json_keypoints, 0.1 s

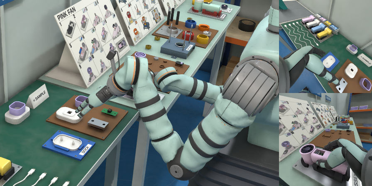R 490 -216 41, 75 4 -66, 6 -100 0, 29, tips 17 18 104, 21 60 105, 7 60 105. L 483 179 175, 51 -56 -65, -36 -83 43, 81, tips 13 10 103, 18 -89 104, 3 -90 105. Base. Camera -34 1239 897, 29 -82 -50, -92 -38 10
{"right": {"points": [399.7, -221.7, 120.4, 488.5, -191.9, 41.4, 491.3, -241.1, 41.5], "thumb": [17.2, 17.9, 104.0], "index": [21.0, 60.1, 105.3], "middle": [6.5, 59.5, 104.9]}, "left": {"points": [421.6, 245.7, 253.3, 465.0, 136.8, 196.7, 500.9, 220.2, 153.4], "thumb": [12.7, 10.3, 103.3], "index": [17.8, -89.1, 104.3], "middle": [3.4, -89.6, 105.2]}, "base": [0.0, 0.0, 0.000]}

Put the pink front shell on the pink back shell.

{"right": {"points": [402.9, -222.2, 112.6, 490.8, -199.4, 32.3, 492.7, -233.7, 32.0], "thumb": [17.2, 55.5, 87.3], "index": [18.1, 39.1, 98.4], "middle": [4.5, 39.3, 96.9]}, "left": {"points": [423.6, 245.3, 253.1, 466.9, 136.4, 196.4, 502.7, 219.8, 153.0]}, "base": [0.1, 0.1, 0.000]}
